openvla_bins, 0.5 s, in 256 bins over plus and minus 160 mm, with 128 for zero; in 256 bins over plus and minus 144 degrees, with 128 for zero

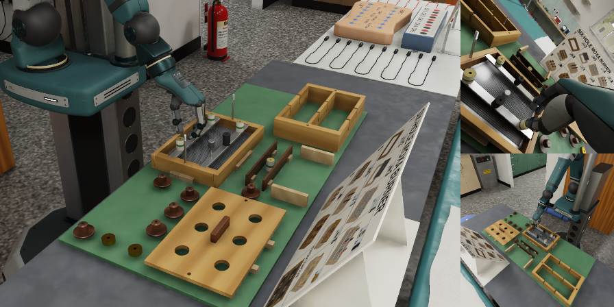R -99 -53 1151, -9 87 49, 88 30 -37, 16, tips 15 31 125, 24 62 126, 6 63 126. Base. Camera 664, 3 -85 -53

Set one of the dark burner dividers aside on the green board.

215 135 121 129 128 126 35 128 129 128 128 126 128 128 126 128 128 128 128
